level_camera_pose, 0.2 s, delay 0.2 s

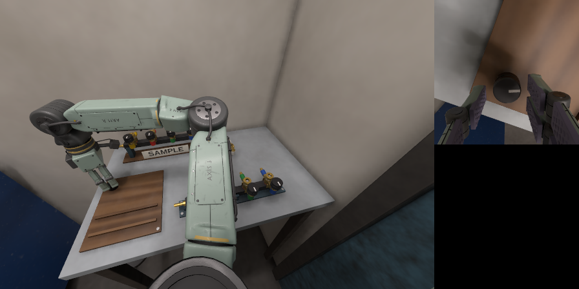R -384 420 313, 0 100 0, 59 0 -81, 44. Base. Camera 467, 0 64 77, 100 0 0
R404605328500600500559500419044 B500500500

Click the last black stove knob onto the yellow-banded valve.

R404610328500600500556500417045
